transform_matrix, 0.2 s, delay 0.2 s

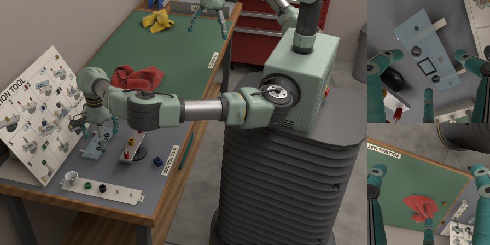R 410 -191 1058, 0 0 -100, 0 100 0, 142, tips 0 -82 147, 71 41 147, -71 41 147. L 585 339 841, 0 0 -100, 98 20 0, 96, tips 0 56 147, 48 -28 147, -49 -28 146. Base. Camera -159 1190 1784, 35 -70 -63, -90 -45 0
right matrix: -1.000 0.000 -0.002 0.410 0.000 1.000 0.000 -0.191 0.002 0.000 -1.000 1.058; gripper: 0.142; thumb: 0.000 -0.082 0.147; index: 0.071 0.041 0.147; middle: -0.071 0.041 0.147
left matrix: -0.197 0.980 0.000 0.585 0.980 0.197 0.001 0.339 0.001 0.000 -1.000 0.841; gripper: 0.096; thumb: 0.000 0.056 0.147; index: 0.048 -0.028 0.147; middle: -0.049 -0.028 0.146
base: 0.000 0.000 0.000

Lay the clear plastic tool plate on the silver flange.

right matrix: -1.000 0.000 -0.003 0.410 0.000 1.000 0.000 -0.191 0.003 0.000 -1.000 1.058
left matrix: -0.198 0.980 0.001 0.584 0.980 0.198 0.001 0.339 0.001 0.001 -1.000 0.825; thumb: 0.000 0.056 0.146; index: 0.049 -0.027 0.147; middle: -0.048 -0.027 0.147
